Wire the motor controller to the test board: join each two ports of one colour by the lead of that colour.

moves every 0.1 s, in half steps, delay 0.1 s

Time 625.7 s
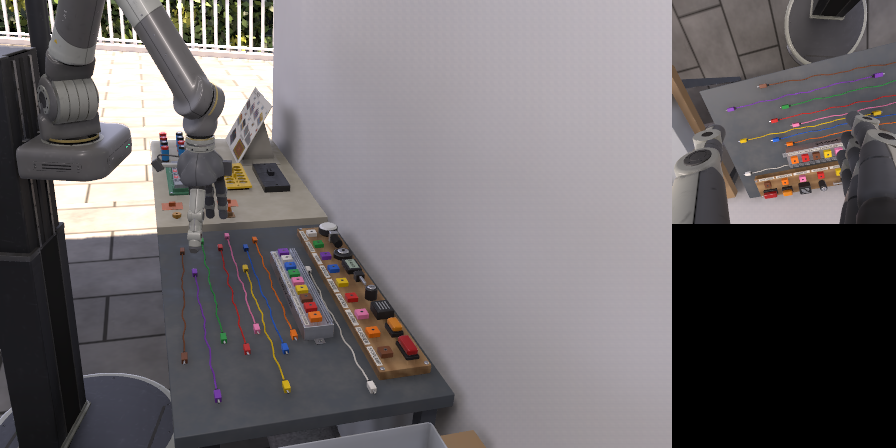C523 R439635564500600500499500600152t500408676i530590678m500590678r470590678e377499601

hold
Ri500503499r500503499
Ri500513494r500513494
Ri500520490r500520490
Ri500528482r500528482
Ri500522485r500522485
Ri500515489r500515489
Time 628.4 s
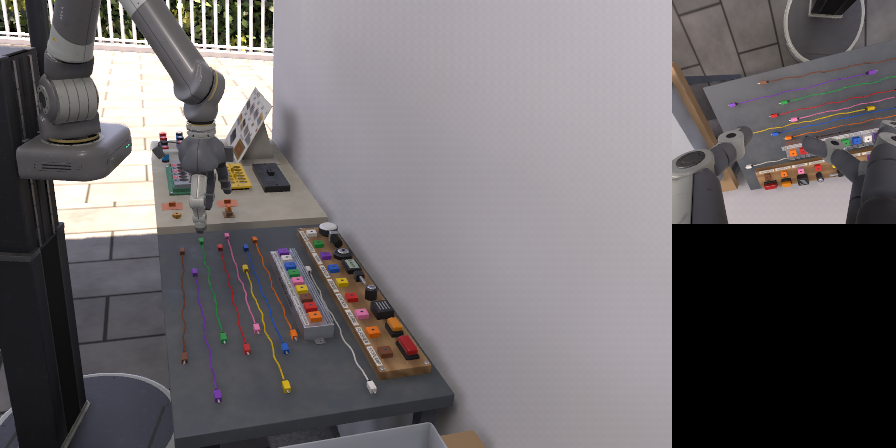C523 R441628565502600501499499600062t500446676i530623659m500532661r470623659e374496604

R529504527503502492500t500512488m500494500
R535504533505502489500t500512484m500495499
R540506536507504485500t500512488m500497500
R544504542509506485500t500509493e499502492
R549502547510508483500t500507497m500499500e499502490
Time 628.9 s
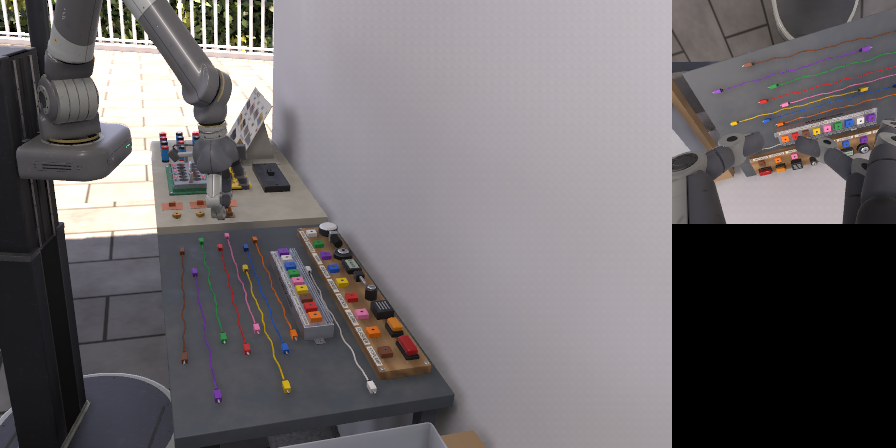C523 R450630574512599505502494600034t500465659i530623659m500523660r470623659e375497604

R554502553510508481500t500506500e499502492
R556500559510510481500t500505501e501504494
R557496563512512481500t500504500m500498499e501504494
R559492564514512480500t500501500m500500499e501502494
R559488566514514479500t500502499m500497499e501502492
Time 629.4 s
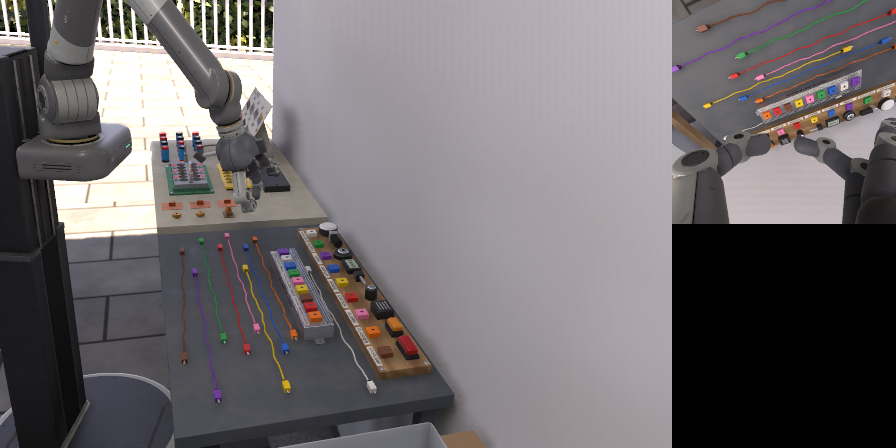C523 R466629590529595513510483598026t500473658i530623659m500522660r470623659e376497602

R559486568516516478500t500505497i500499501m500491496r500499501e499502490
R557482571518518478500t500501500i500502498m500500501r500502498e499504490
R555478571518522480500t500501501i500503497m500503502r500503497e499504490
R553476569518524480500i500503497r500503497
R549472567518524482500i500503497m500503501r500503497
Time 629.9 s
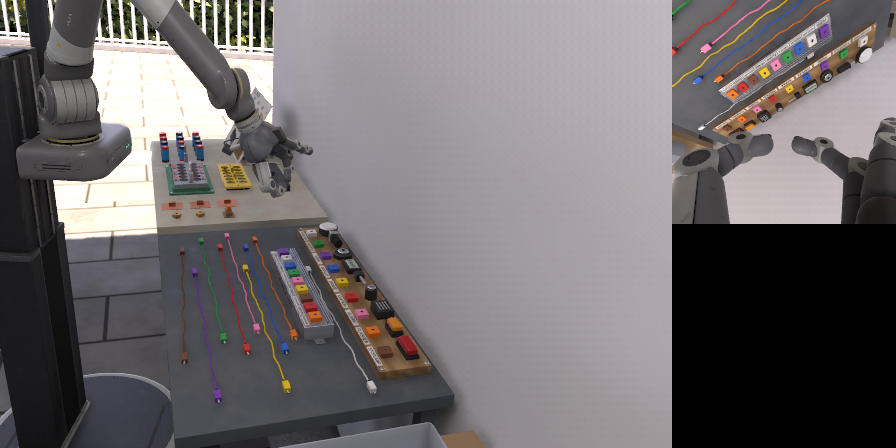C523 R483624609549585520523465591022t500475658i530622659m500521660r470622659e377498601

R543470566520524484500i500504496r500504496
R539468564520526484500i500504496r500504496
R532468559521530486500
R523470554521530488500
R517470551521530492500e498508480
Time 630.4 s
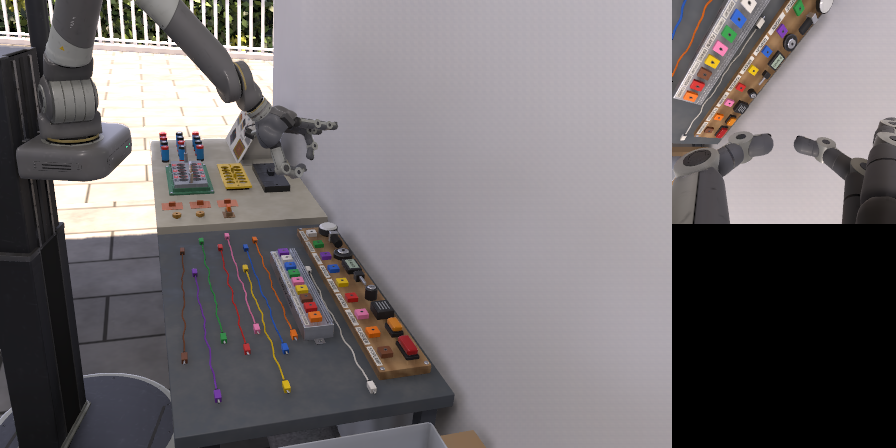C523 R494615627565573519539445574024t500475658i530622659m500522660r470622659e377499599

R513472545520532494500e498506484
R506474540518532496500e500508482
R501474532518532496500e500510478
R498476520516534498500e502510478
R499480506514536501500e506514477
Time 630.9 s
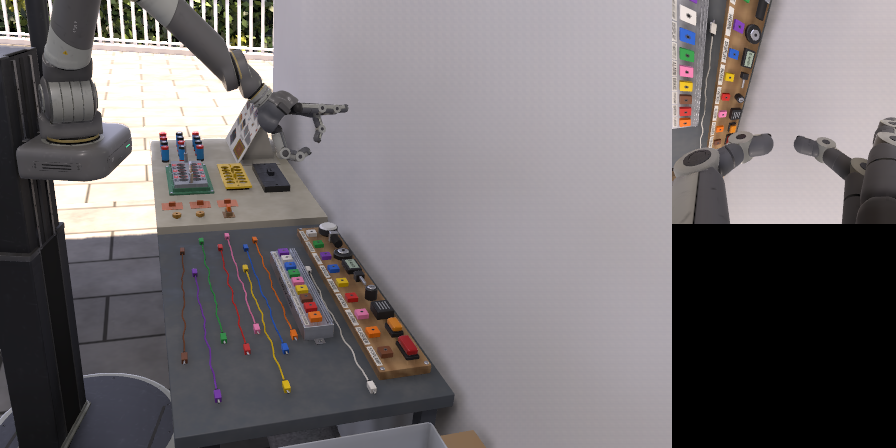C523 R496608638573568510556432547024t500475658i530622659m500522660r470622659e376500596

R501484494512538503500e512516475
R504486481508536503500e516518474
R505488471504536504500e518520476
R504492463502536504500e520524476
R504496459503534506500e522526476
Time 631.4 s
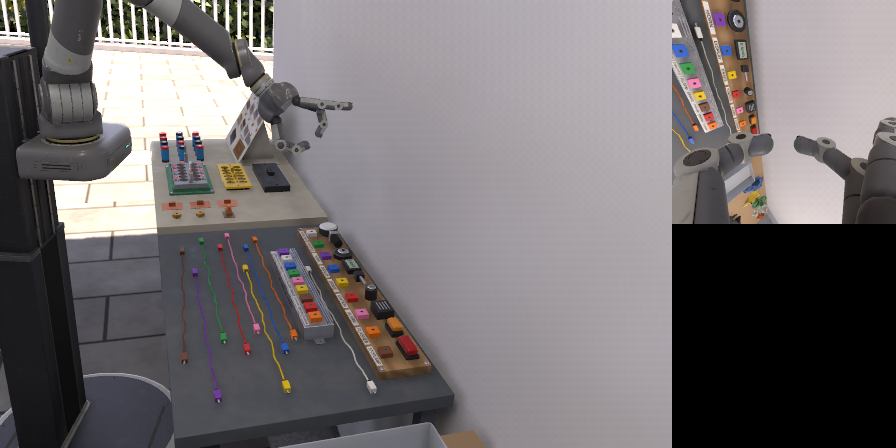C523 R497603633571570490570431518024t500475658i530622659m500522660r470622659e379505589

R504500455501530508500e526528475
R502504456499528512500e528530475
R498510458497526514500e532534477
R494516464498522516500e534538477
R491522473498518522500e536542476
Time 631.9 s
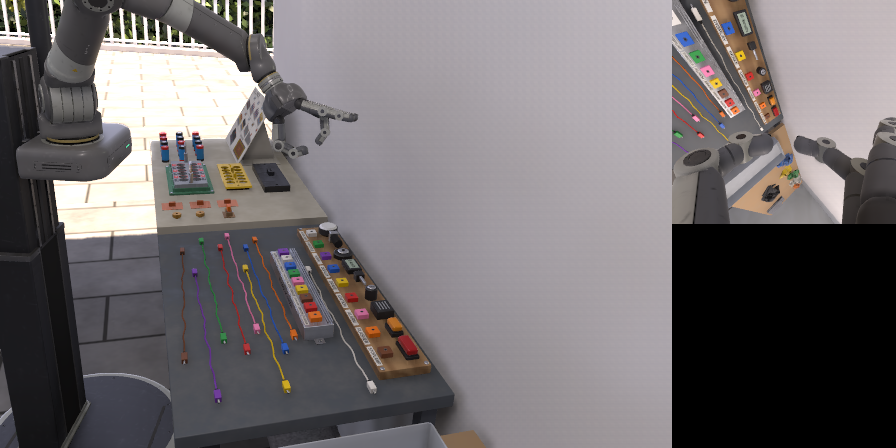C523 R496605620558577472579439497024t500475658i530622659m500522660r470622659e386513581

R488528483499510526500e538544478
R485532495501502528500e536546480
R484534506503496530500e534546480
R485534514505490530500e533544485
R486532520507486527500e529542487
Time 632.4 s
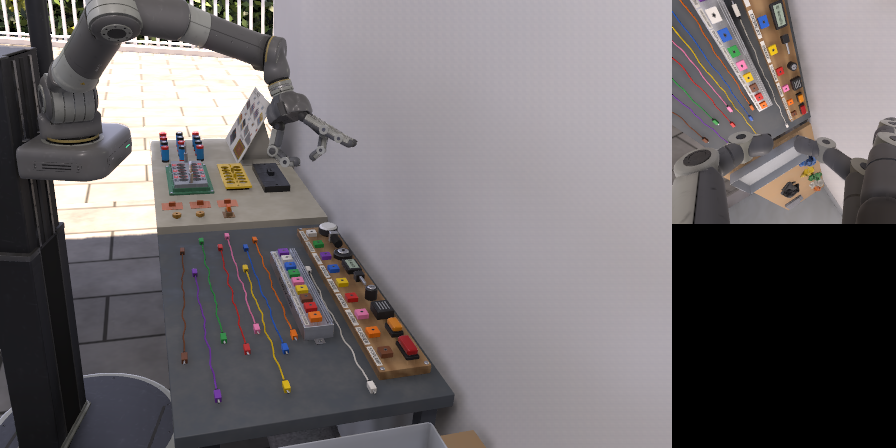C523 R492614618535589472592462493024t500475658i530622660m500522660r470622660e396526575

R486532523509484525500e527542487
R486530525511482525500e525542489
R486528525512480523500e521538490
R486524525512482519500e519536492
R488520525510482517500
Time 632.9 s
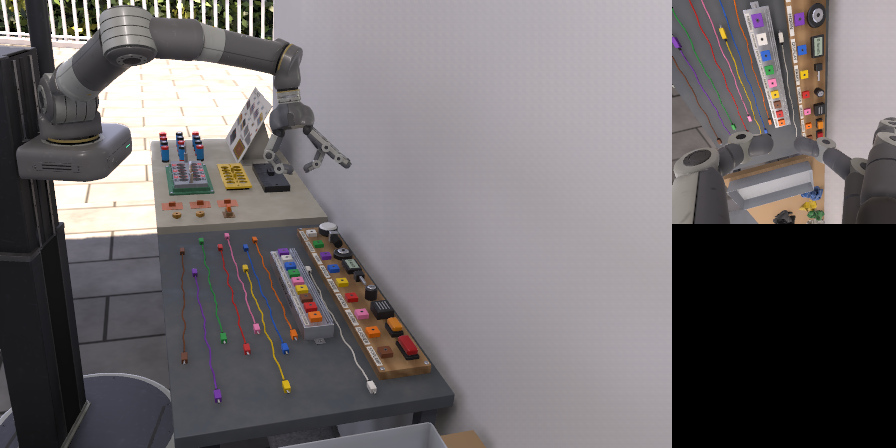C523 R488622625516597485599485508024t500475658i530622660m500522660r470622660e403538571

R490520525510484515500
R490518523512484515500
R490514519511486513500
R491510515509488509500
R493508513507492507500
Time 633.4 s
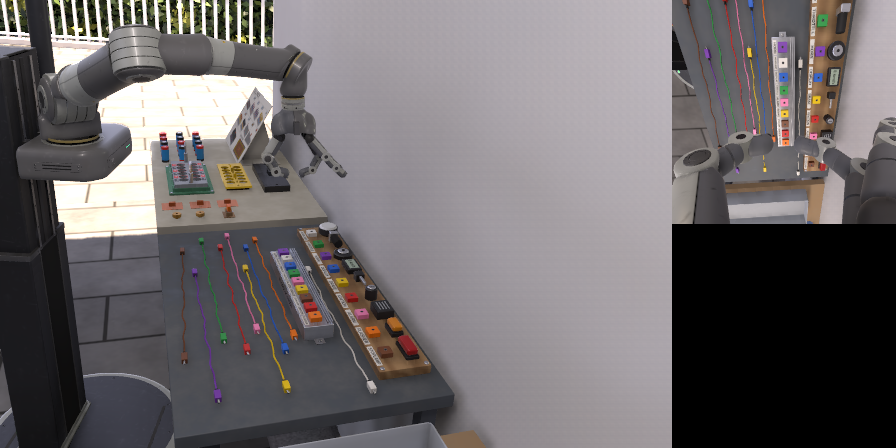C523 R484627632504600496597497522024t500475658i530622660m500522660r470622660e407546570

R495508511505494506500
R497506508502494504500
R496502504502496502500
R498500502
R500500500
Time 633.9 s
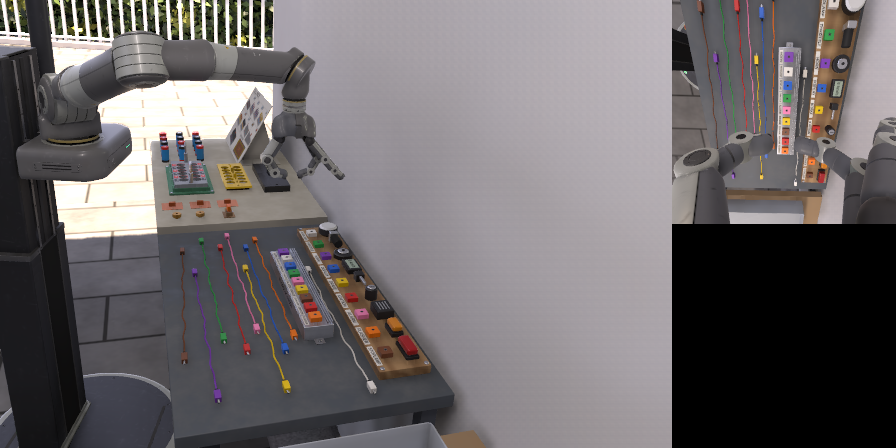C523 R483629634500600500596500527024t500475658i530622660m500522660r470622660e409549570

hold
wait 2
B500500497
B500500491
B500500483
B500500476
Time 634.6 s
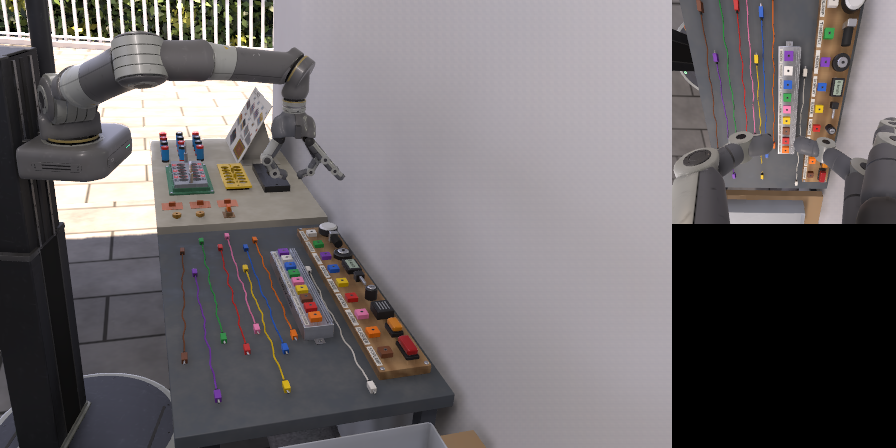C523 R483629632500600500597500526024t500475658i530622660m500522660r470622660e408549569

R500500498 B500500469
R500500498 B500500463
B500500456
R500500498 B500500450
B500500445
